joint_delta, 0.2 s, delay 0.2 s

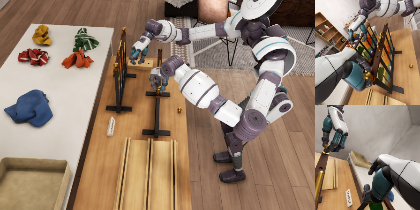R joints 82 32 -40 106 60 -62 6, 798 -2 407, 28 31 -91, 61 67 42, 22, tips 24 29 134, 25 88 135, 9 54 93. L joints 102 60 -61 109 95 -71 -12, 688 218 399, 0 1 -100, -52 86 1, 19, tips 22 -38 153, 34 -78 154, 9 -76 154. Torso joints 441. Base. Camera 884 1495 1453, -11 -73 -67, -99 11 4

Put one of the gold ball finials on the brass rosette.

R503500501501501498501500t500500500i500500500m500500500 L517408500346706304025485t503480494i498511497m500508497 T498 B500500500
